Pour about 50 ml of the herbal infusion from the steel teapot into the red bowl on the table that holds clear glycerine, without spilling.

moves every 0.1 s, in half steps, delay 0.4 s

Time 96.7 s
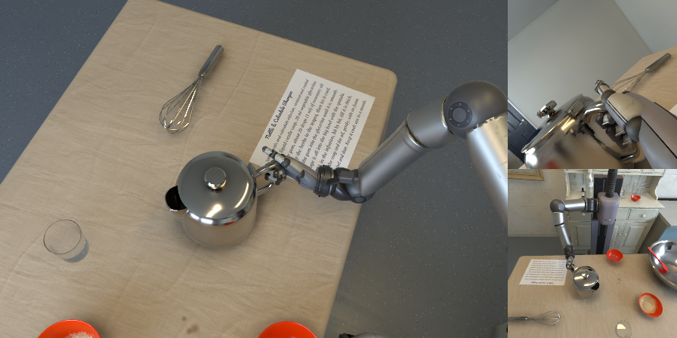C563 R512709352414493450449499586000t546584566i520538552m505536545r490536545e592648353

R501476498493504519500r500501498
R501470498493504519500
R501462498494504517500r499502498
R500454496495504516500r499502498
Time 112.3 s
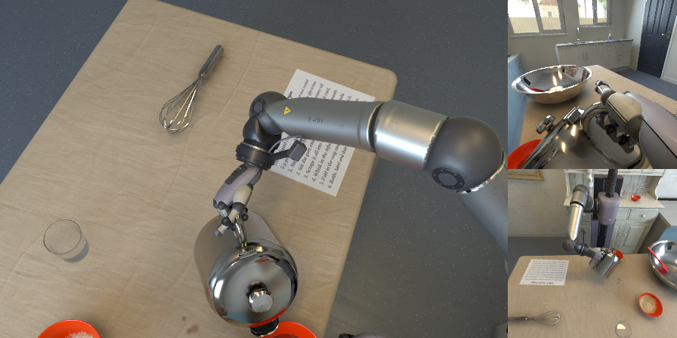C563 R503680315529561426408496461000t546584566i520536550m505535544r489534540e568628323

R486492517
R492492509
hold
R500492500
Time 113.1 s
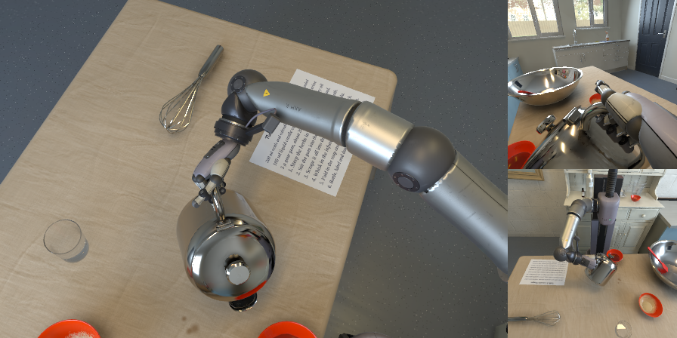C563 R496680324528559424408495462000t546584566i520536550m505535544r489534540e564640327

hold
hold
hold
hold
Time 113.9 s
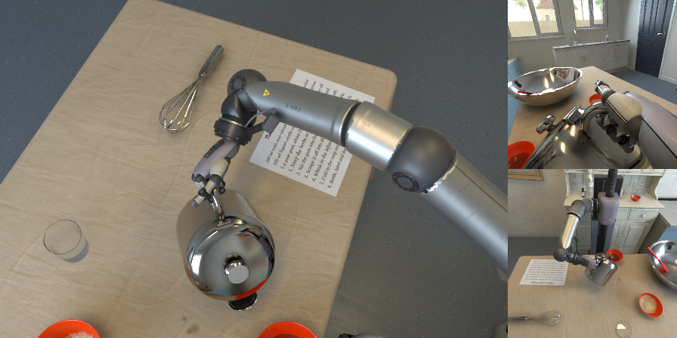C563 R496680325528559424408495462000t546584566i520536550m505535544r489534540e564640327

hold
R502492501496502500500
R501492503494504498500
R499492509489506498500
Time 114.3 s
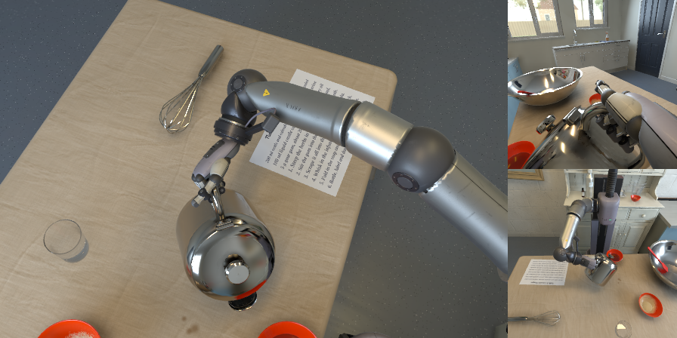C563 R496680325528559424408495462000t546584566i520536550m505535544r489534540e564640327

R500492512487510499500
R499492516485514498500
R500490519481516497500
R500492522479520496500
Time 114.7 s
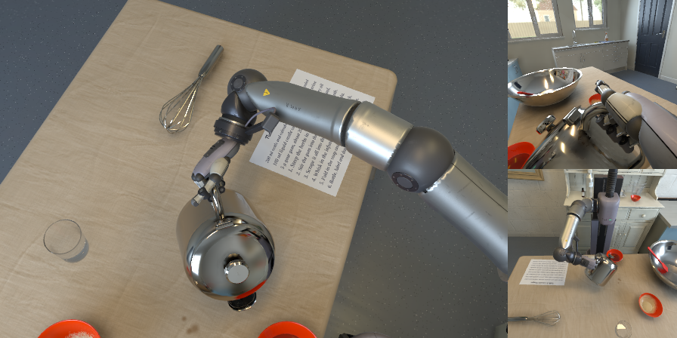C563 R495680325528557423407495463000t546584566i520536550m505535544r489534540e564641328

R498492525474522496500
R501496529473526497500
R501496532472528499500e523506531
R505498534472530499500
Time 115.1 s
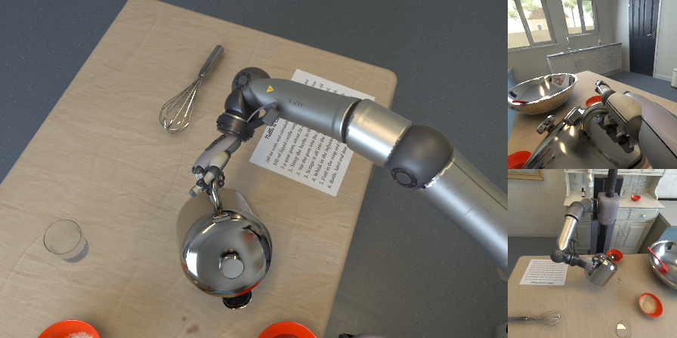C563 R495680328522550416404494471000t546584566i520536551m505535544r489534539e565643331

R505498534473530502500
R507500533473530502500
R506500532473530502500
R507502530473530502500
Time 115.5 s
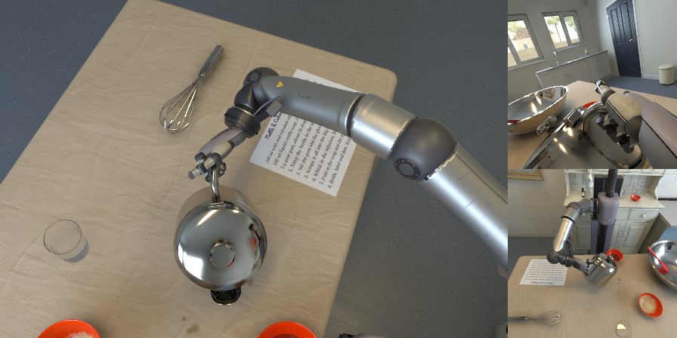C563 R494680333510537408401493487000t546584566i520537551m505535544r489534539e568643335

R508502531472532503500
R512504529473532504500
R513506527475532506500
R515506524476532508500
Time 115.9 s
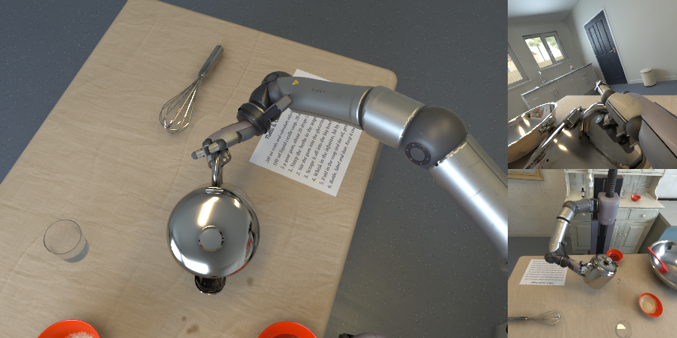C563 R494680339493523403400492505000t546584566i520537551m505535544r489534539e573642339

R515508524476534508500
R517508522477534509500
R518508523477534509500
R518510521477534509500e537510528
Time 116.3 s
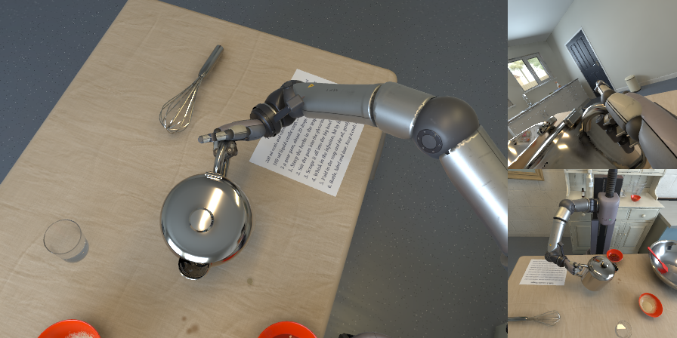C563 R495682345474510404403492525000t546584566i520537551m505535544r490534539e578641343

R517510518478534512500
R517510514480534513500
R518510509483536513500
R517510506483536513500
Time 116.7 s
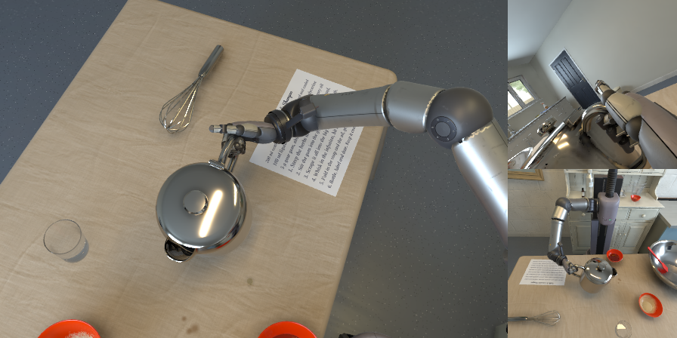C563 R496684349456498410411492544000t546584566i520537551m505535544r490534539e583641347

R517510504484536514500
R518512502485536512500
R516514501487538513500
R515514495490538512500
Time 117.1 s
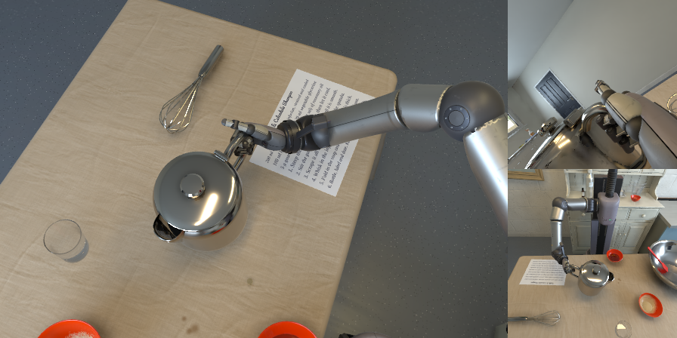C563 R498687353441488420420492560000t546584566i520537551m505535544r490534539e588642349

R512512489491538511500
R510512485495538508500
R511514483496536507500
R508520484496532507500
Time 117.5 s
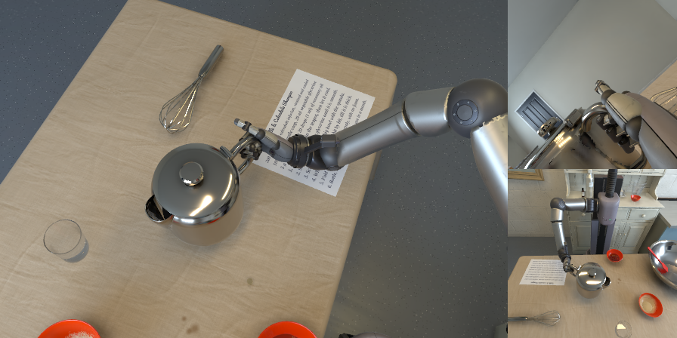C563 R500690355424479438438493578000t546584566i520537551m505535544r490534539e592645352

R506526487496524507500
R505530489497518505500
R503532492498510506500
R504532493500506507500
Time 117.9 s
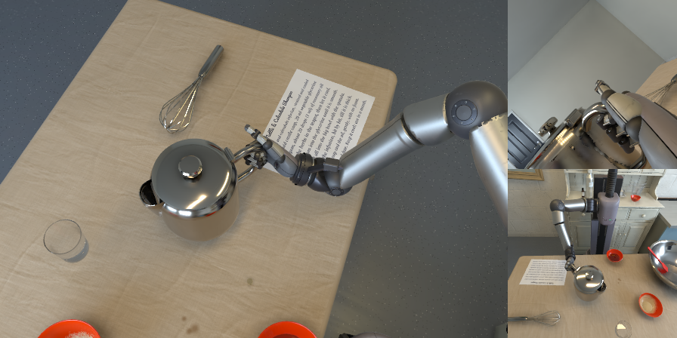C563 R502694354413477456457494590000t546584566i520537551m505535544r490534539e591648353

R503530495
R503522495
R500516496
R500508496
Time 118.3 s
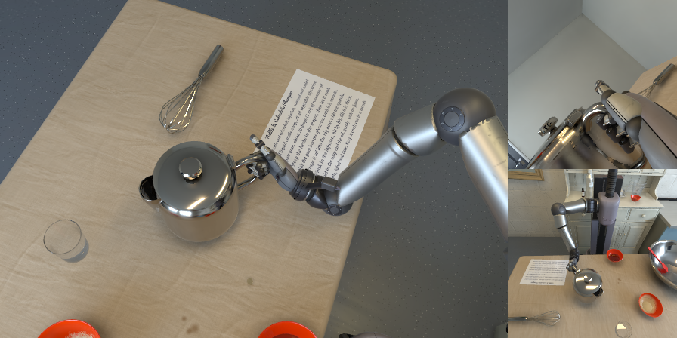C563 R502700353409477466466494594000t546584566i520537551m505535544r490534539e587653352

R500508496
R502506497
R502504497500500507500
R502502497
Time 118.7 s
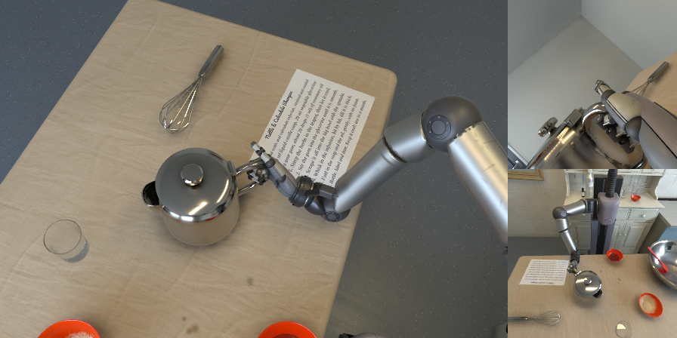C563 R502705353409476466467493594000t546584566i520537551m505535544r490534539e585656352

R502500497
hold
R499496497
hold
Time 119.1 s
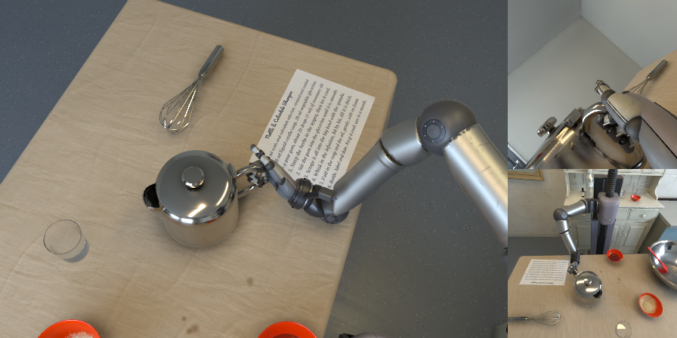C563 R502707353409476466467493594000t546584566i520536550m505535544r490534539e584658352

hold
hold
hold
R503498495500498496500i499501500m499501501r500500502
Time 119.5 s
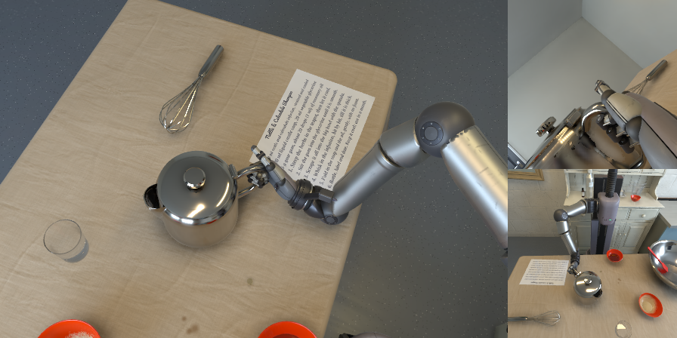C563 R502708353409475466467492594000t546584566i520536550m505535544r490534539e584659352

R504500493501494491500t503499501i499503516m499501519r501498519
R504500493501492491500t506498501i499521534m499515540r501510538
R504500493501492491500t507497501i500529534m500532544r499532545
R504500493502492489500t505498501i501535523
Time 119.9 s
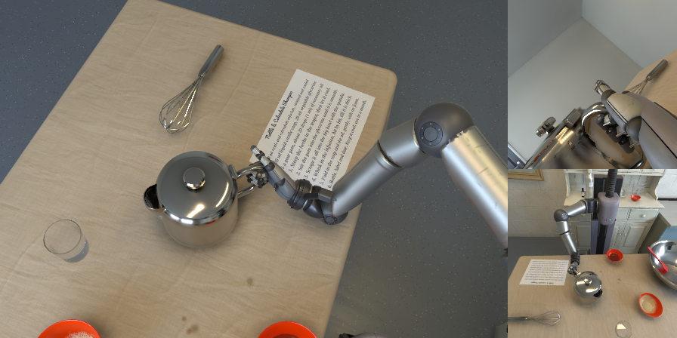C563 R502708353409475466467493594000t546584566i520536550m505535544r490534539e584659352

R504500493500490488500i502525507m500521512
R504502493500490488500i501513502m500512504r499510503
R505504496500490488500i501500500
R503502495502492489500i500495500
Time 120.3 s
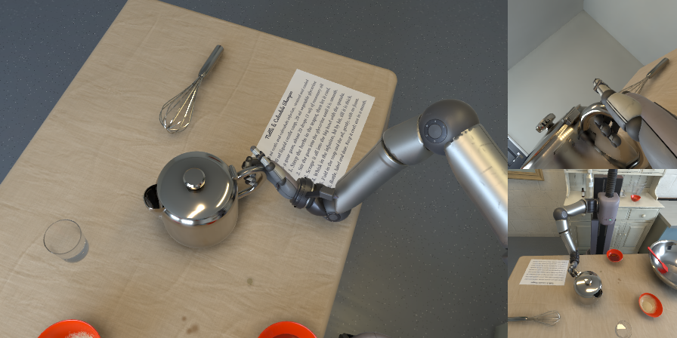C563 R503708352410480463463494593000t551582567i518549581m504545581r490540575e585657352

R503502495503492488500
R504500493503492488500
R504500493503492488500
R505502496503492488500
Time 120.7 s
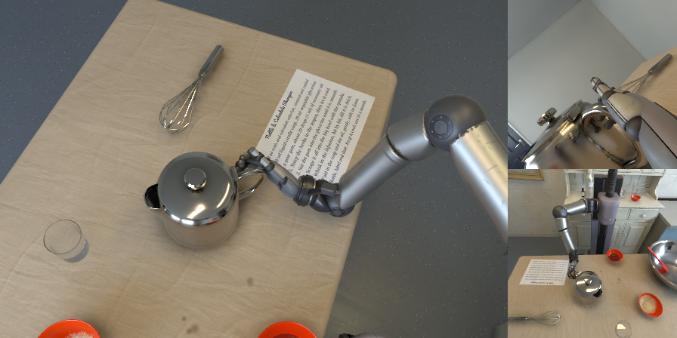C563 R503709351411486457457496590000t554581567i520572589m504570594r489565589e586653352

R505502496503492488500
R505502496503494488500
R505500496503494488500
R505500496503496488500
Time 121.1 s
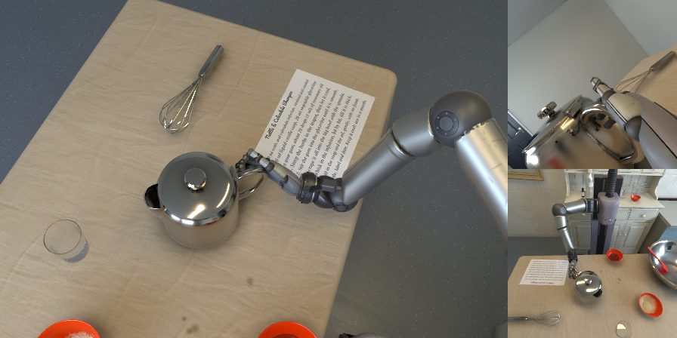C563 R504710350412493453453498588000t554581567i520568588m504570594r489565589e587651352

R505500496504496486500
R505500496506496487500
R505502496506496487500
R505502496506496487500
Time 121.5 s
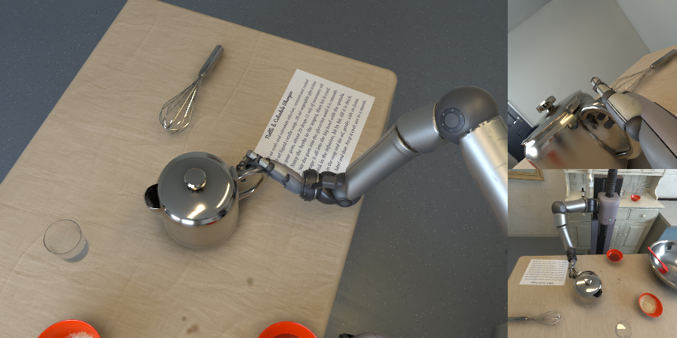C563 R505710350414500449449500586000t554581567i520568588m504570594r489565589e588647352

R505502496504496486500
R505500496504494486500
R504500498503496488500
R505500508503496492500
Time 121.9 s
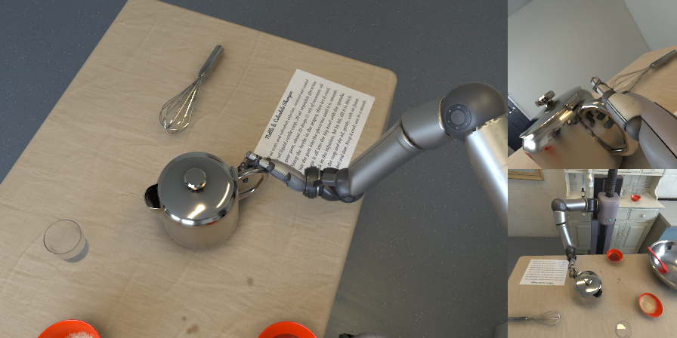C563 R506711349415508447447502585000t554581567i520568588m504570594r489565589e589644351

R504498519
R510496533501496498500
R517492540
R532486542502498494500
